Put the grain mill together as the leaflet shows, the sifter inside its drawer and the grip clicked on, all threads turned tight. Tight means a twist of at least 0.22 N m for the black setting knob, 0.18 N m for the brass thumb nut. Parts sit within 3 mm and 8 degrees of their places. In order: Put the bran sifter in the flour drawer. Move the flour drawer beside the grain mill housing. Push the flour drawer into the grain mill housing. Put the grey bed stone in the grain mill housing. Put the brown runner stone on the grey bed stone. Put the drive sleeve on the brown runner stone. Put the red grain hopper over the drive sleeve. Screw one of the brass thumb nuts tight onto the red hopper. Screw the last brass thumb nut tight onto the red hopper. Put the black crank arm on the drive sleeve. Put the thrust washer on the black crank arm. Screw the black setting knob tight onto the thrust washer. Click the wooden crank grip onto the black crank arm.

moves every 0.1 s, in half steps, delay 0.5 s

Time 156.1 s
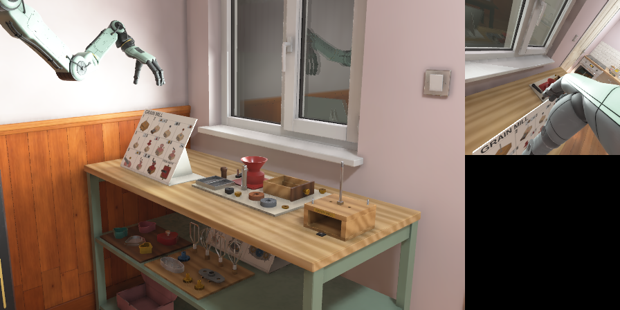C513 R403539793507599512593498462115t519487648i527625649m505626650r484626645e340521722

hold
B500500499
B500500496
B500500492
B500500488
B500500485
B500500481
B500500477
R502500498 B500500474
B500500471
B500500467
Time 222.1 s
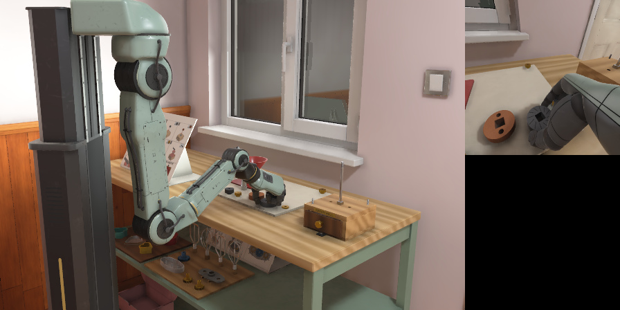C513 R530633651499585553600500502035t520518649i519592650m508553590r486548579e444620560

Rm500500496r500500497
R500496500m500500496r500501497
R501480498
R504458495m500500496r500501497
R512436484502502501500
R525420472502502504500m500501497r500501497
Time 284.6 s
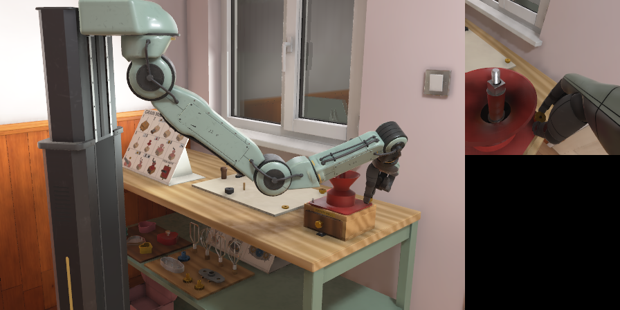C513 R605614604478597512550501587010t520535648i521575650m508554576r487552567e525583561

Rt500497500i499504500
Rt500498500m500500501r500499501
R494500494m500500502r500498505
R486500486m500499508r500497508
R492500483m500499506r500497508
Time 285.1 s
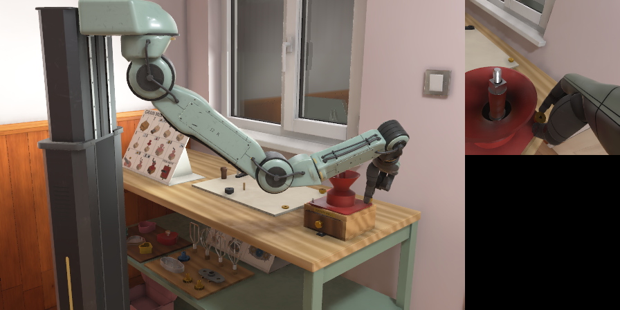C513 R605614604478597511548501588015t519532648i520579651m508554576r487552567e525583562

R509500482t500500501r500499506
R517500478i501495499m500500503
R516500469i501493498
R518500498i501492498m500500503
R525498545i501491498m500500503
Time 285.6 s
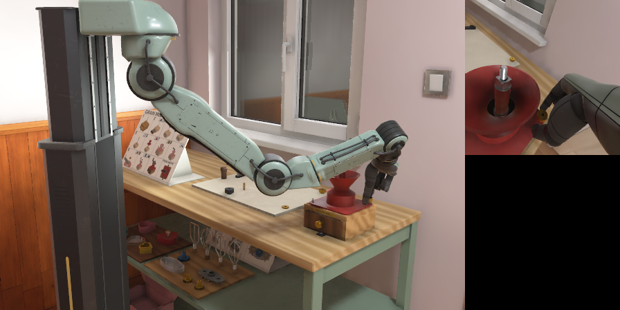C513 R603614602478597511548501588019t519531648i519586651m508552583r487549575e524584560

R517498557
R493500532i500501501m500500502
R479500513r500500501
R474502514t505505499
R476502525t506506499
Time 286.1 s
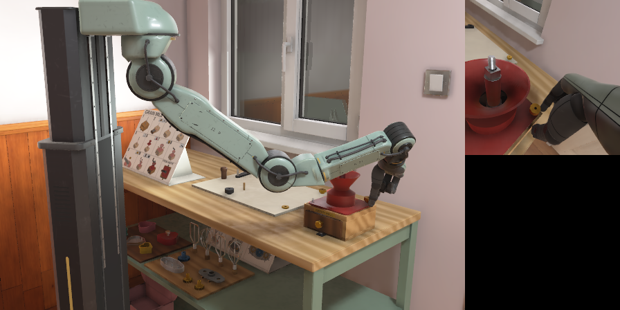C513 R609614603478597511548501588016t519531649i520580649m508552586r487549578e528579561

R483502532t507508499
R482500505t505511499
R475500455t502512498
R484500441t500505499
R507500468t498498500m499500501
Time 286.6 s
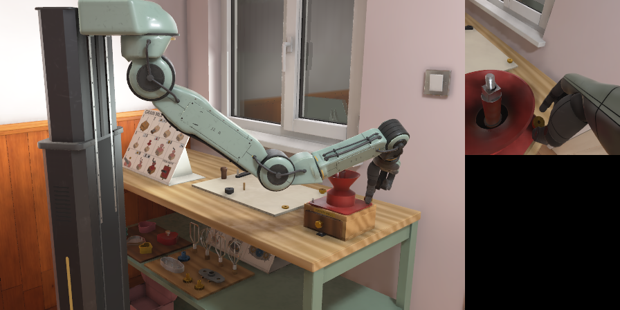C513 R605614608478597510548501588023t517524649i520581650m508552588r487549579e525583564

R522500488t497496501
R530500484
R525500473
R515498467i499494498
R515500496i500492498
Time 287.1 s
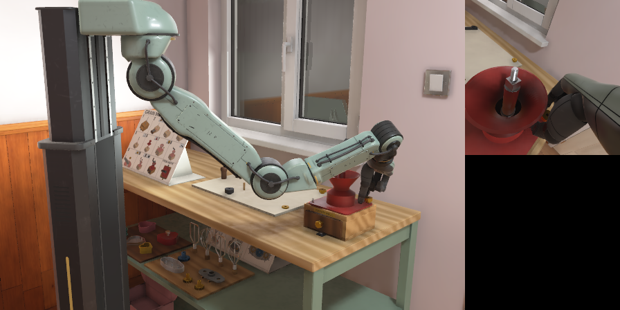C513 R601614603478597511547501588014t522535648i521584651m508552589r487549579e522586561

R524500547i500491498
R517498562i500495499
R494500534i500501501
R479500513
R474502514t504505499
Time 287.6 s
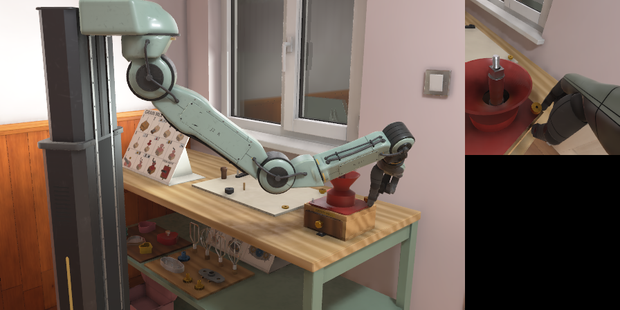C513 R607614598478597511548501588016t519531649i520582650m508552589r487549579e527581559

R476502525t506506499i500501500
R482502534t507508499
R482500505t506511499
R475500455t502512498
R484500441t500504499
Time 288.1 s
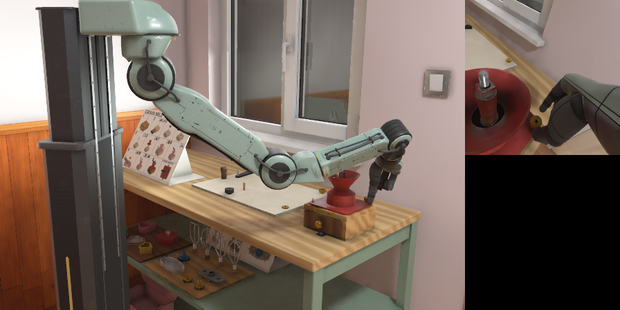C513 R606614607478597511548501588021t515526649i520581650m508552589r487549579e526581563

R505500467t498498500
R522500488t497496501
R529500486i499496499
R524500475i499495499
R516498465i499494499
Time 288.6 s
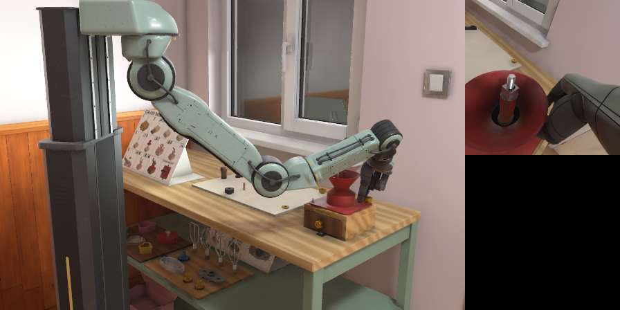C513 R601614603479597511548501588012t522535648i521582650m508552589r487549579e522587561

R518500495i500492499
R524500547i501491499
R516500563i500496499
R494500534i500501500
R479500513
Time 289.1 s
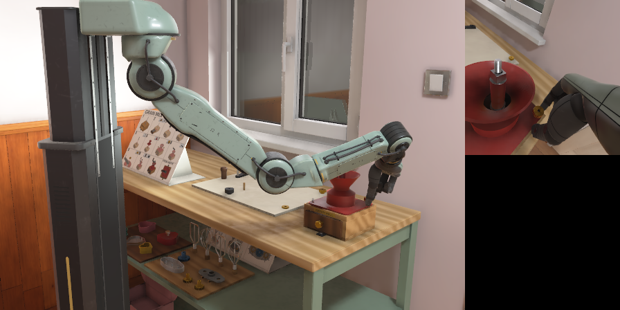C513 R607614598478597511548501588018t519531649i520584651m508552589r487549579e526582559

R472502513t504506499i499502500
R476502525t506506499
R482502534t507508499i500501500
R482500505t506511499
R475500455t503512498
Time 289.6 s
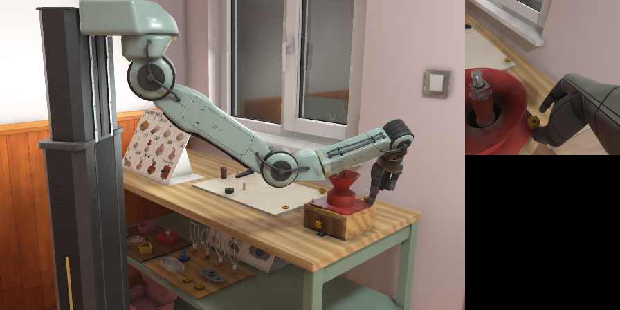C513 R608614606478597510548501588020t515527649i520580650m508552589r487549579e527580563

R484500441t500504499
R507500468t497498500
R522500488t497496501
R527500484
R524500475i499495499
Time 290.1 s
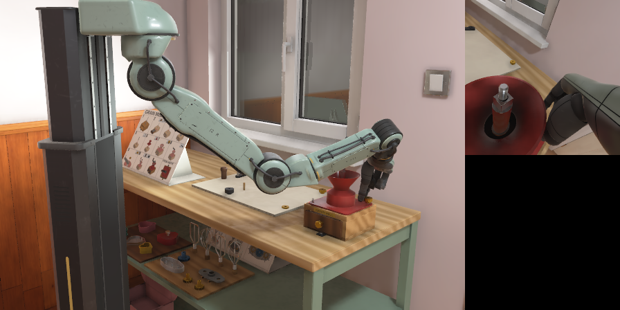C513 R601614606478597510548501588013t522534648i521580650m508552589r487549579e522586562

R518498466i499494499
R518500495i500492499
R524500547i500491499
R521500562i500497500
R511500534i500501500
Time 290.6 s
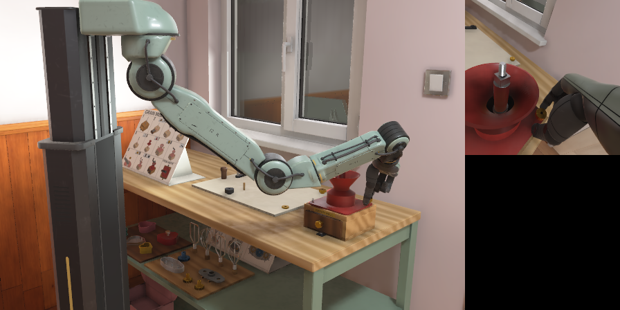C513 R606614600478597511547501588018t520532649i520586651m508552589r487549579e526583560

R503500507i500503500
hold
Rt502506499
R492502504t502506499
R482500505t503507499
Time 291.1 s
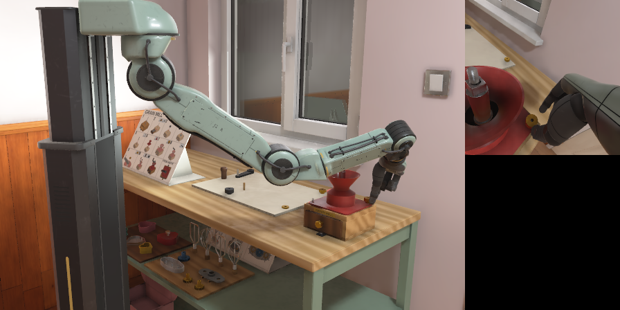C513 R610614606477597510548502588020t518526649i520579650m508552589r487549579e529577563

R476500508
R473502516t507507499
R475502527t509508499
R481500536t509510499
R483500508t506513499
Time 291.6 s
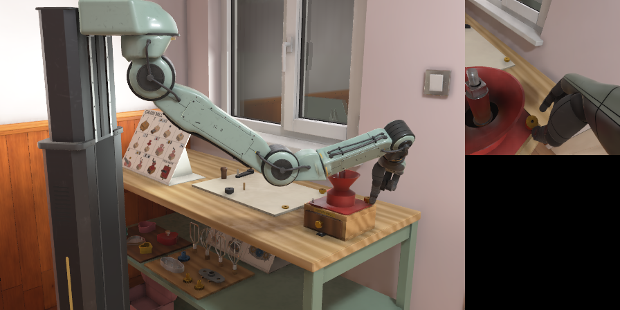C513 R609614606478597510548501588019t515529648i521581650m508552589r487549579e528579563

R477502456t502511498
R484502441t498500500
R503500466t496495501
R520498484t496494501
R529500486i499496499
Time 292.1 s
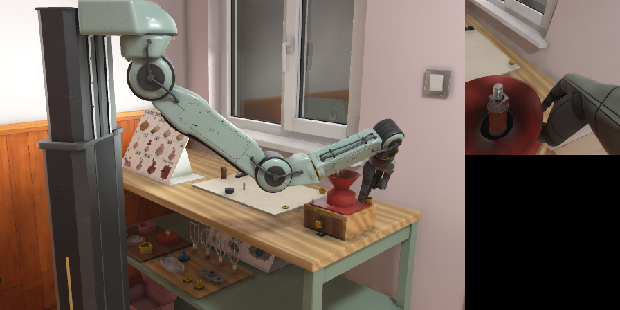C513 R603614610478597510548501588013t524534648i521581650m508552589r487549579e524584564

R526500476i499494499
R517498468i499493499
R515498496i500492499
R524500547i500491499
R516500563i500495499
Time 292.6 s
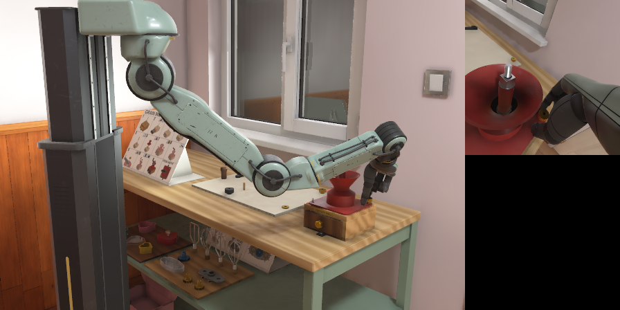C513 R604614602478597511547501588018t520532649i520586651m508552589r487549579e525584560

R494502534i500501500
R479500513i499503501
R471502514t504506500
R476502525i500502500
R483502532t506508499
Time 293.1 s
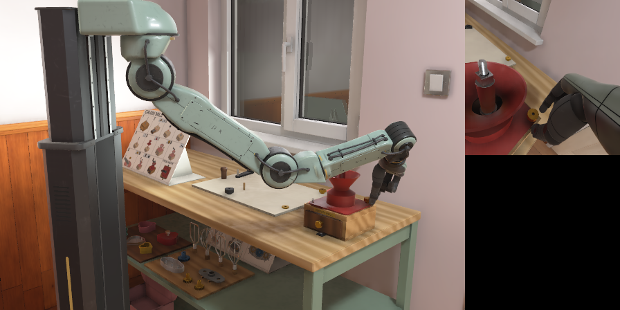C513 R609614606477597510548502588017t518529649i521578650m508552589r487549579e529578562

R482502505t505511499
R475502455t502512498
R484500441
R505500467t498499500
R521500487t497496501
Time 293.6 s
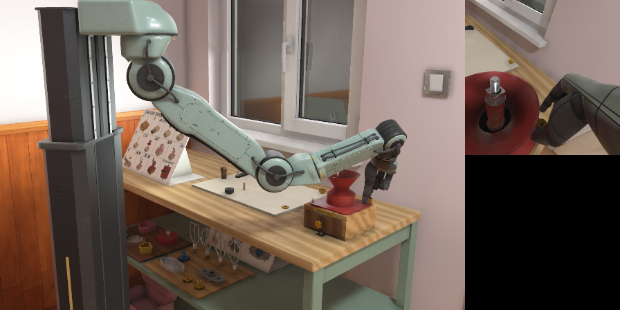C513 R604614610478597510548501588023t520524650i520581650m508552589r487549579e525583564

R529500486i499496500
R524500475i499494499
R517498468t500499500i499493499
R517500497i500492499
R524500547i501491499
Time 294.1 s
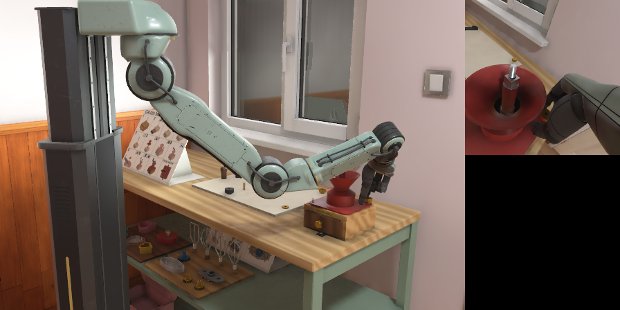C513 R603614602478597511547501588016t520533649i521585651m508552589r487549579e523585560

R515500560i500495499
R492500533i500501500
R478500514
R474502514t504505499i499503500
R476502525t506506499
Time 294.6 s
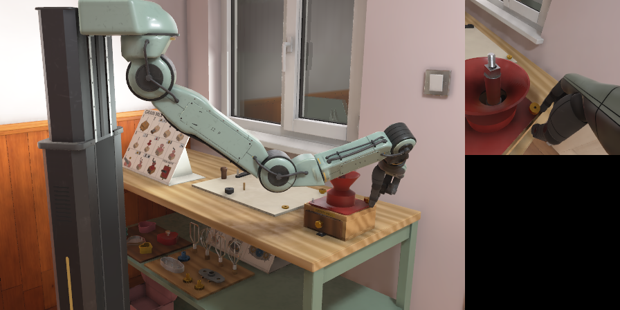C513 R609614602478597511548501588015t519531649i520579650m508552589r487549579e528579561

R483502532t507508499i500501500
R482502505t506512498i500501500
R475500455t502512498
R484500441t500505499
R505500467t498498501
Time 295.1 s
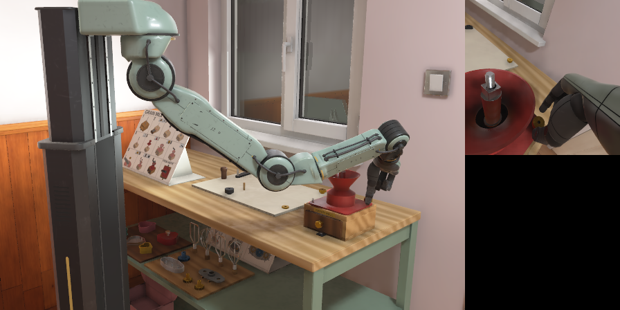C513 R605614608478597510548501588023t517524649i520580650m508552589r487549579e525583564

R521500487t497496501
R527500484
R524500475i499495499
R517500468i499493499
R518500495i500492499
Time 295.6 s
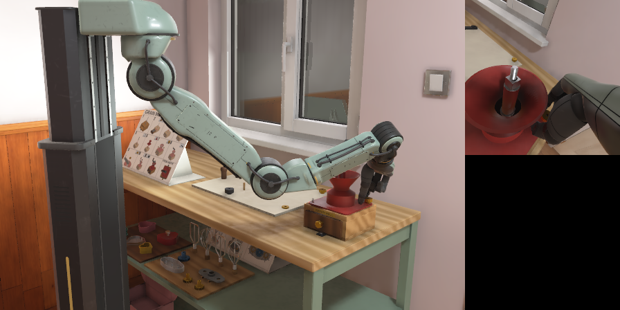C513 R601614603478597511548501588014t522535648i521585650m508552589r487549579e522586561

R525500545i501491499
R515500560i500496499
R492500533i500501500
R478500514
R473502516t504505500i499503501
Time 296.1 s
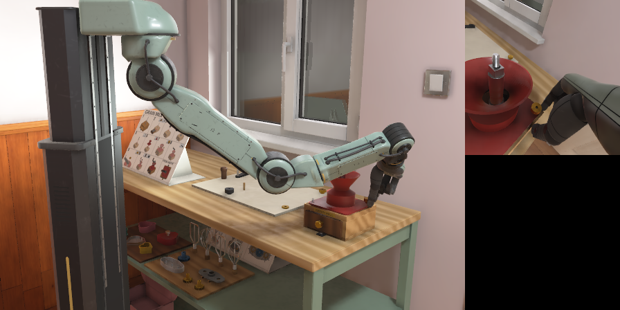C513 R608615598478597511548501588016t520531649i520582650m508552589r487549579e527581559

R476502525t506506500
R483502532t507508499i500501500
R487502513t506511499
R488500475t503512498
R498500460t500508499
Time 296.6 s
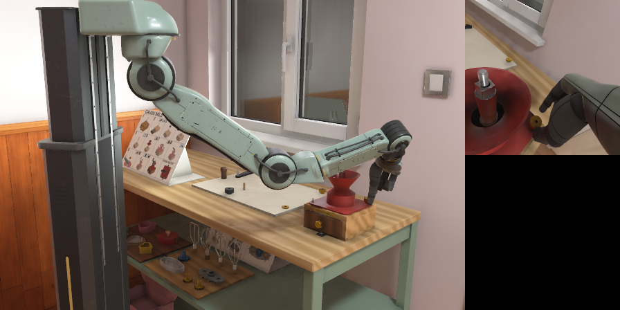C513 R606614607478597511548501588023t515525649i520581650m508552589r487549579e526582563

R513500470t498500500
R516500487t497496500
hold
Rt498497500
hold
